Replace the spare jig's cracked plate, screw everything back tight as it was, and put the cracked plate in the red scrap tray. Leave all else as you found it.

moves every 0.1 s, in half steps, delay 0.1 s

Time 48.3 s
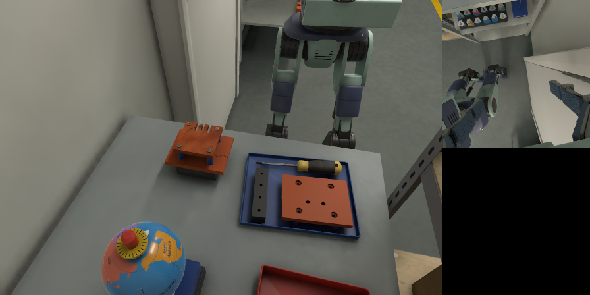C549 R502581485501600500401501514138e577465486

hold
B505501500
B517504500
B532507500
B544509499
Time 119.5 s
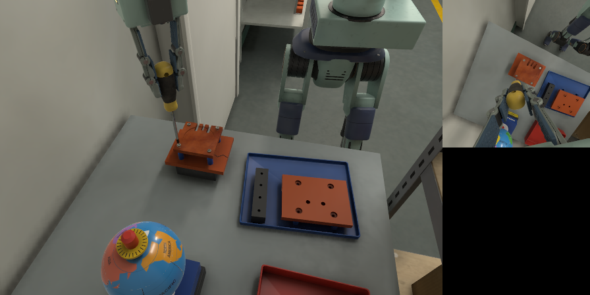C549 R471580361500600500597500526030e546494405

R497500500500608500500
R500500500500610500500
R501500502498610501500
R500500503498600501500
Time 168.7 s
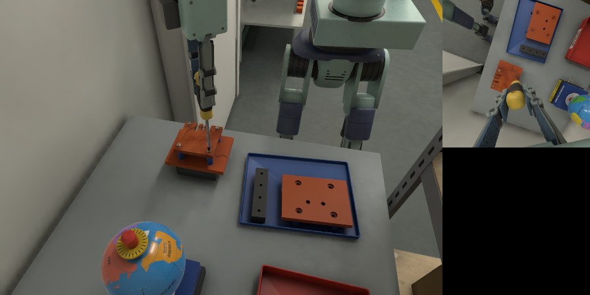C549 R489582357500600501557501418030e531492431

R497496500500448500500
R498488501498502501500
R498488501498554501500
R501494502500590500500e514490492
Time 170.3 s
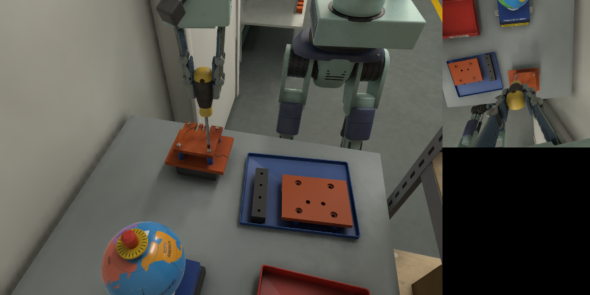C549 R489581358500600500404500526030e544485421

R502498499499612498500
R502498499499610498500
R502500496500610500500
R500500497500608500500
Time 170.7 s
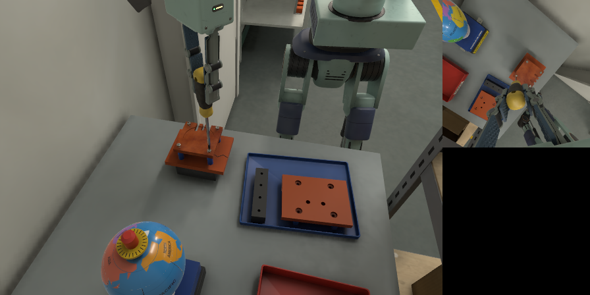C549 R489580357500600500456500590030e548485418

R500500497498608501500
R500500500498608501500
R500500500499610498500
R499500498499608498500e509504488
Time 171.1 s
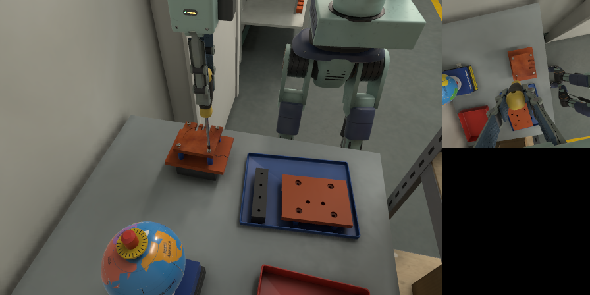C549 R489580357500600500537500593030e551485414

R496500498500610500500
R499500498500610500500
R499500498498608501500
R498500501498608501500
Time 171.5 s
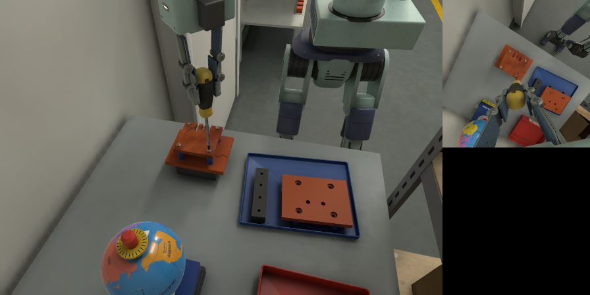C549 R489580356500600500594500535030e554486410

R498500501499610498500
R498500501499610498500
R498500501500610500500
R498498501500600500500
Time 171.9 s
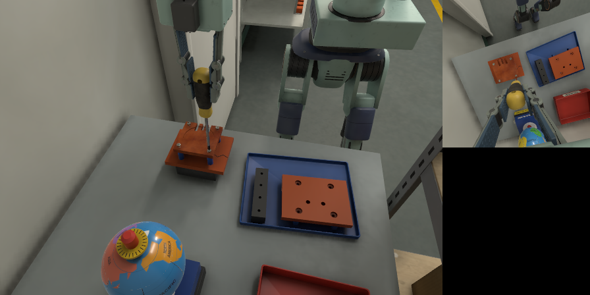C549 R488580357500600500589500454030e558487406

R498498501500564500500
R500500500
hold
R500500500500500500500
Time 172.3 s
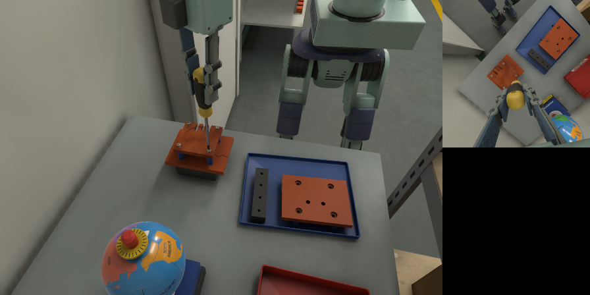C549 R488580357500600500572500431030e559488405

hold
R501502502
R502504503
R501508502
R500512500500492500500
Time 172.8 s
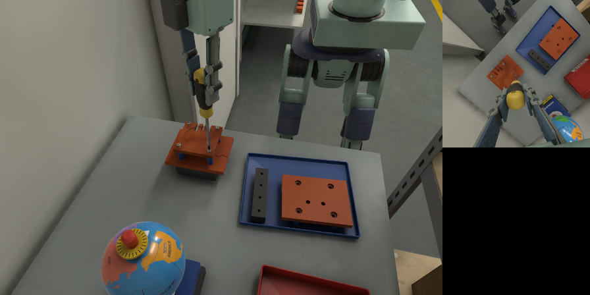C549 R488581357500600500572500431030e559488405

R502510499500456500500
R502504499500418500500e484494518
R500504500502400499500
R500504500502394499500
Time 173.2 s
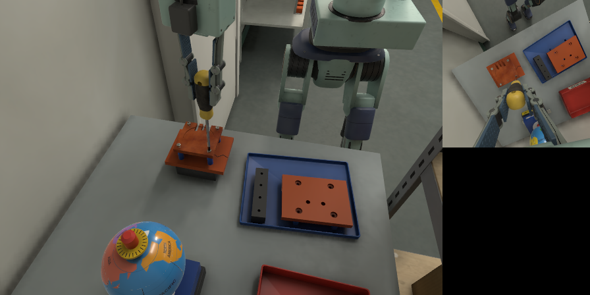C549 R489582357500600500597500475030e556487407

R501504502500394500500
R501504502500394500500
R500504500500394500500
R500504500502396499500
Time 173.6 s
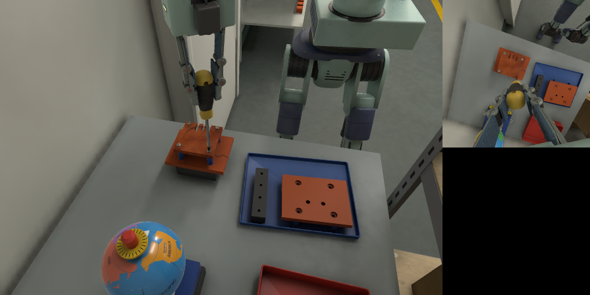C549 R489582357500600500586500552030e553486411

R500504500501394502500
R500504500501394502500
R498504501500394500500e479498522
R498504501500394500500
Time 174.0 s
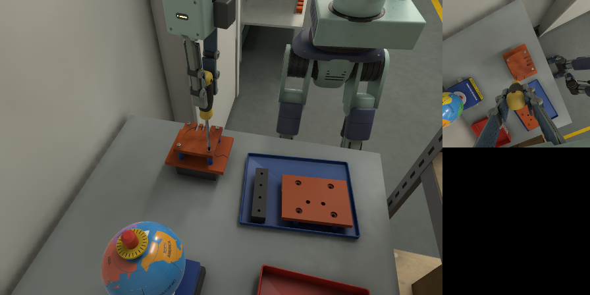C549 R489582357500600500523500597030e550485415

R498504501500394500500
R500504500501396502500
R500504500501394502500
R498504501500394500500
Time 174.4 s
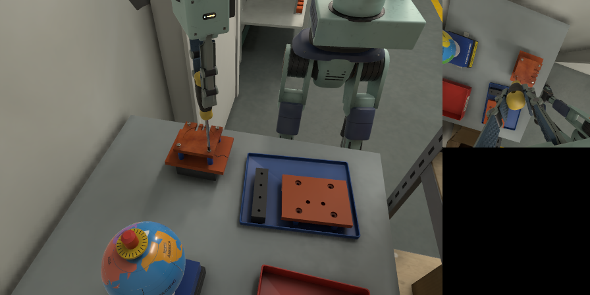C549 R489582357500600500446500584030e547485418

R497504500500394500500
R499504498500396500500
R500504500500394500500e479504522
R500504500500394500500
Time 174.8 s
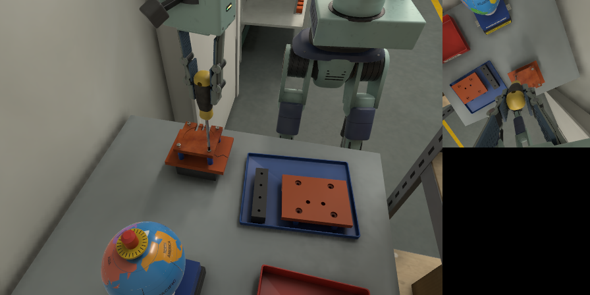C549 R489582358500600501402500521030e543486422

R498504501500394500500
R499504498500394500500
R499504498500394500500
R499504498500396500500
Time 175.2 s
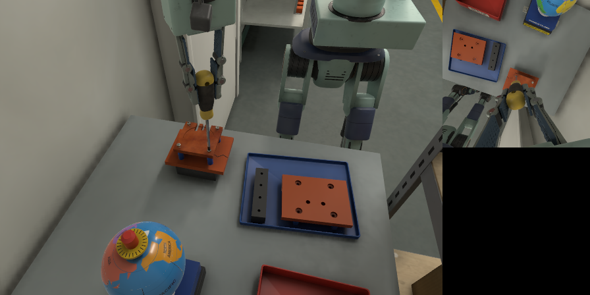C549 R489582358500600500416500445030e539487425

R500504500500394500500
R500504500500392500500e473512521
R500504500500394500500
R497504500502396499500
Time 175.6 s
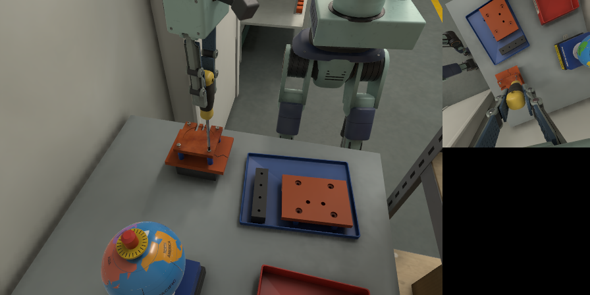C549 R489582358499600500481500402030e535489429

R499504498502396499500
R500504500502394499500
R500504500500392500500
R500502500500404500500
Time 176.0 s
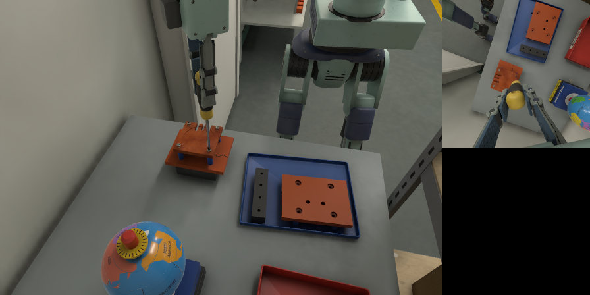C549 R489582357499600500556500417030e531491432

R498496501502446499500
R498488501499500498500
R500488503499554498500
R501494502500592500500
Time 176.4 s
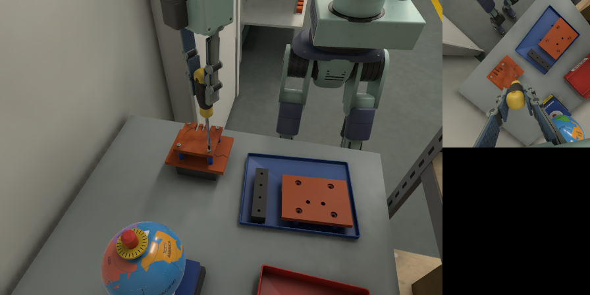C549 R489580358500600500560499420030e531491432

R502500499500604500500e517488486
R500500500500608500500
R500500500500608500500
R500498500500610500500
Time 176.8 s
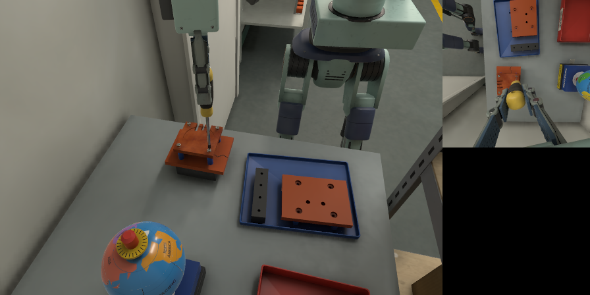C549 R489580358500600500483500401030e535489429

R501498502498610501500
R501498502497610500500
R502500499499608498500
R500500497499608498500
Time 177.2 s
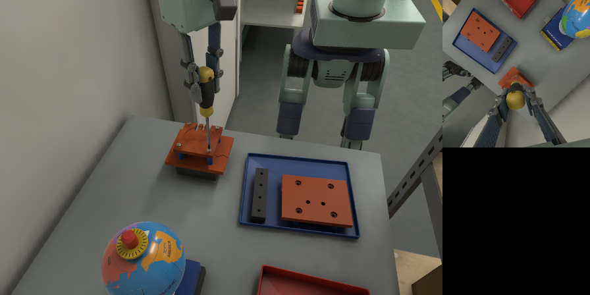C549 R489580358500600500415500447030e540486425

R500500500500610500500
R501498502500610500500e514496489
R502500499499608498500
R500500500499608498500
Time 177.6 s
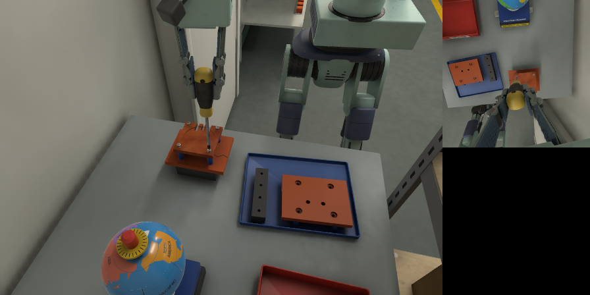C549 R489580357500600500404500526030e543485422

R502500499499610498500
R502498499500610500500
R499498498500610500500
R499500498500610500500
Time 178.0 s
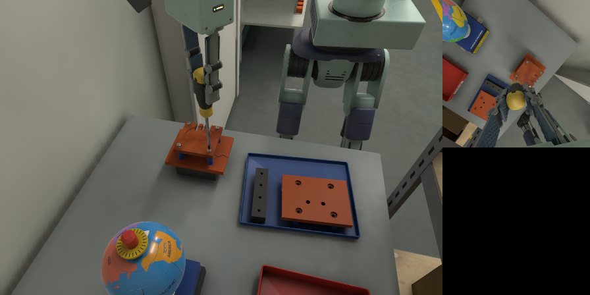C549 R489580357500600500456500590030e547485418

R500500500498608501500
R500500500498612501500
R500498500499610498500
R499500498499608498500
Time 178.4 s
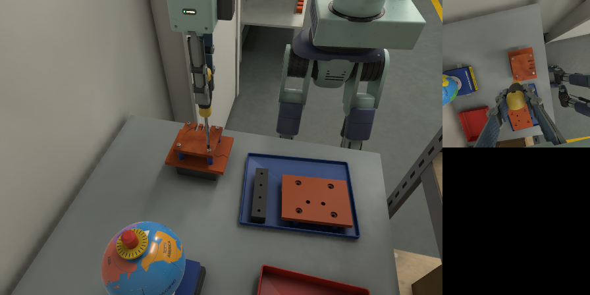C549 R489580357500600500537500593030e551485414

R500500500500610500500
R500500500500608500500e511500489
R500500500498612501500
R498500501498612501500
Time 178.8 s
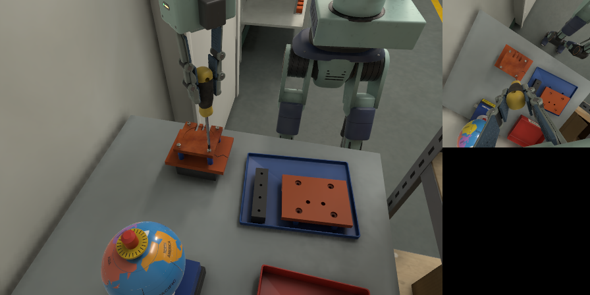C549 R489580357500600500594500535030e554485411

R500500500499610498500
R500500500499608498500
R498500501500610500500
R500500500500602500500
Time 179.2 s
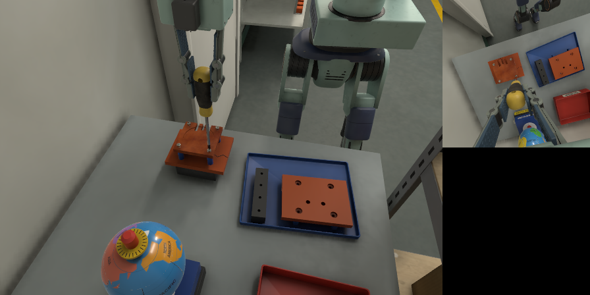C549 R489580357500600500589500454030e557486407

R500500500500564500500
R498500501500522500500
hold
R500500500500500500500
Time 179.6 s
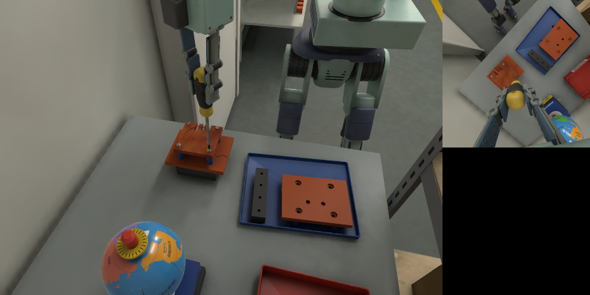C549 R488580357500600500572500431030e558487405

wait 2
R500502500
R500506500
R500510500
R500510500500494500500
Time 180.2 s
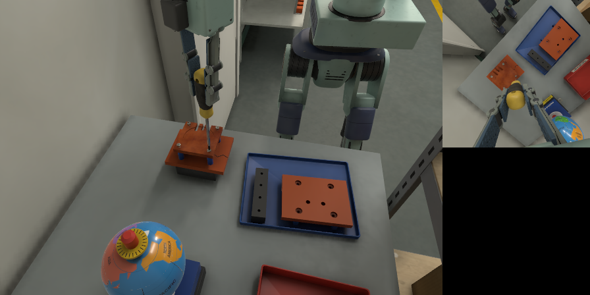C549 R488582357500600500572500431030e558487405

R500506500500456500500
R500504500500416500500
R500504500500398500500
R500504500500396500500
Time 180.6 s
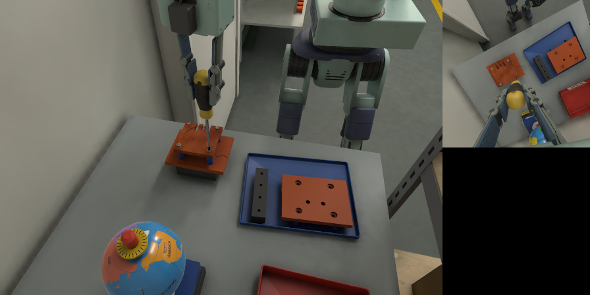C549 R489582357500600500597500475030e556487407

R500504500500394500500e480496523
R500504500500396500500
R500504500500394500500
R500504500501394502500
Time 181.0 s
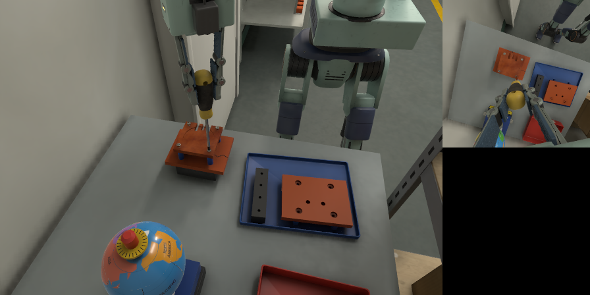C549 R489582357500600500585500553030e553486412

R500504500501396502500
R498504501500394500500
R498504501500396500500
R500504500500396500500
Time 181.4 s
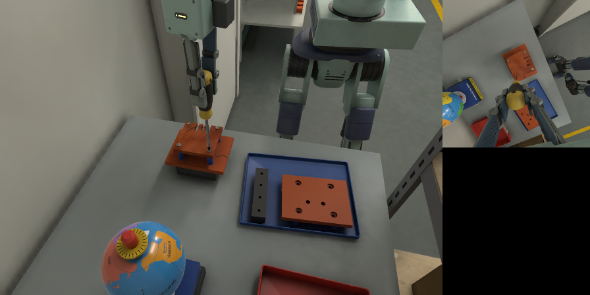C549 R489582357500600500523500597030e550485415

R500504500501394502500
R500504500500394500500e479500522
R498504501500396500500
R498504501500396500500
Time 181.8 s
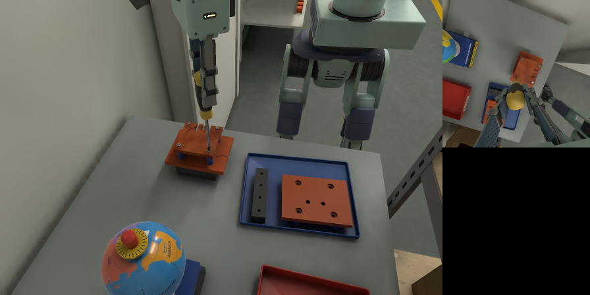C549 R489582357500600500446500584030e546485419

R500504500500396500500
R499504498500394500500
R499504498500396500500
R500504500500394500500
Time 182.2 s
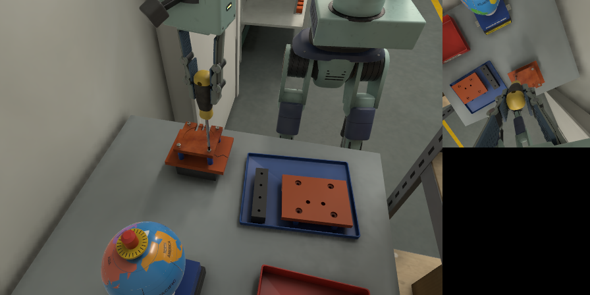C549 R489582358500600500402500521030e543486422

R500504500500394500500
R498504501500396500500e476508521
R497504500500394500500
R497504500500394500500
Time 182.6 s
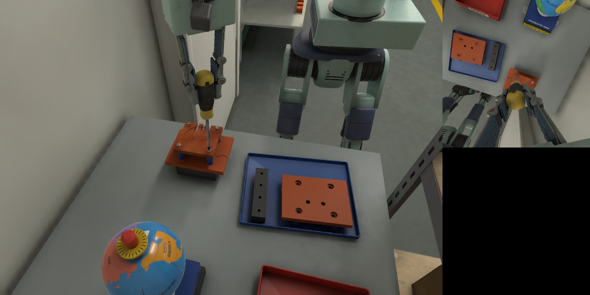C549 R489582358500600500416500446030e539487426

R499504498500392500500
R500504500500396500500
R500504500500394500500
R500504500500392500500
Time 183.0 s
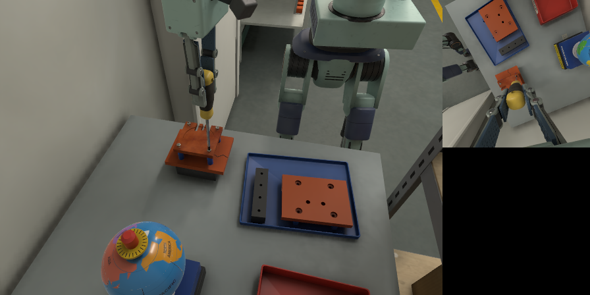C549 R489582358499600500480500402030e535489429

R499504498502392499500
R500504500502396499500e472518520
R500504500500394500500
R498502501500404500500
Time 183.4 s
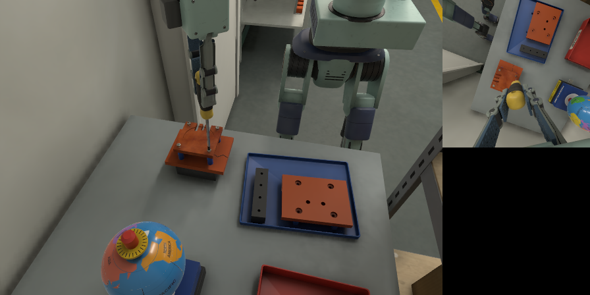C549 R489582357499600500557500418030e530492433

R498496501
R500488500500500500500
R500488500500552500500
R500494500499590498500
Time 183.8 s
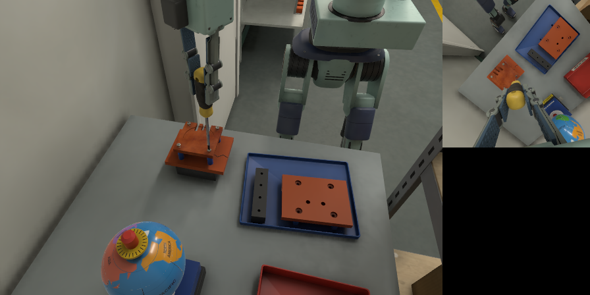C549 R489580357500600500561500421030e530492433

R500500500499606498500
R501498502500608500500
R501498502500608500500
R500500500500610500500
